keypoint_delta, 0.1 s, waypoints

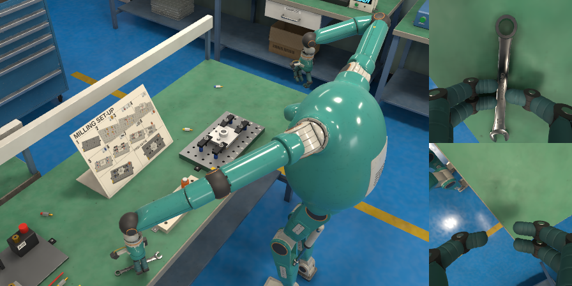R 439 1159 1757, -1 100 0, -36 -1 93, 30, tips 0 -24 130, 12 23 131, -12 23 130. L -251 1310 839, 0 100 1, -48 -1 88, 8, tips 0 14 129, 12 -11 130, -12 -11 130. Base. Camera 1311, 1 66 75, 100 -1 0

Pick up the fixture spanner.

R502500500494500504497500495t500500501i500500500m500500500 L500490500503500493496500507t500498499i500502499m500502499 B500500500
